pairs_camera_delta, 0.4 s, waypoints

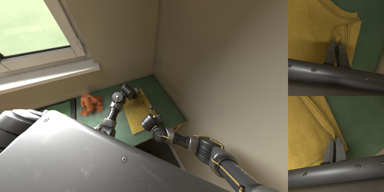R 92 175 730, 30 14 95, 91 -36 -23, 4. L -65 -4 856, 21 14 97, 83 -55 -10, 6. Base. Head 22 53. Camera 716, 0 -60 -80

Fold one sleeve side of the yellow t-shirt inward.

R: position x=-7 y=+2 z=-3 rotation rx=-3.2 ry=-6.4 rz=+4.9 grip=+30 | L: position x=-8 y=+3 z=-3 rotation rx=-3.4 ry=-6.4 rz=+4.8 grip=+29 | base forward=+0 left=+0 turn_left=+0.0 | head pan=-0.1 tilt=+0.0
